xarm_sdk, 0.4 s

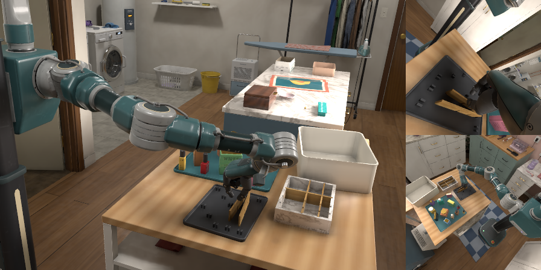R 122 -651 65, 25 8 -97, 11 99 11, 2, tips 15 34 124, 16 59 125, 6 44 75, -10 40 66, -21 39 60. Base. Camera -799 -883 618, 87 32 -37, 36 -93 4
arm.set_servo_cartesian([121.5, -650.5, 65.0, 173.8, 13.7, 172.2])
arm.set_gripper_position(16)
arm.move_thumb(14.9, 34.3, 124.2)
arm.move_index(15.8, 58.7, 125.3)
arm.move_middle(5.8, 43.6, 74.8)
arm.move_ring(-10.0, 40.1, 66.3)
arm.move_little(-20.8, 39.2, 59.6)
base.move(0.0, 0.0, 0.0)

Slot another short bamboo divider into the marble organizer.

arm.set_servo_cartesian([121.5, -649.4, 45.4, 174.4, 13.5, 172.4])
arm.set_gripper_position(20)
arm.move_thumb(14.9, 34.1, 124.2)
arm.move_index(15.8, 59.1, 125.3)
arm.move_middle(5.7, 43.5, 74.7)
arm.move_ring(-10.0, 40.2, 66.6)
arm.move_little(-20.5, 39.2, 59.7)
base.move(0.1, -0.2, 0.0)
